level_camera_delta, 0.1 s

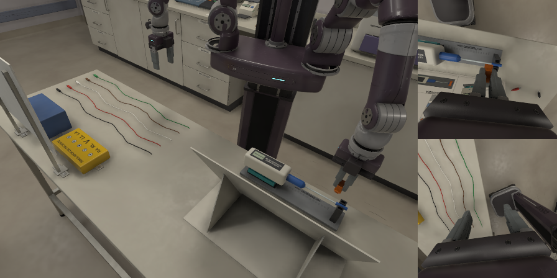R -179 470 1019, 0 100 0, 62 0 78, 72. L 376 532 437, -1 100 1, 76 1 -65, 13. Base. Camera 683, 2 66 75, 100 -3 0

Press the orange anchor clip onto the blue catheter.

L520520484499498499487 B500500500
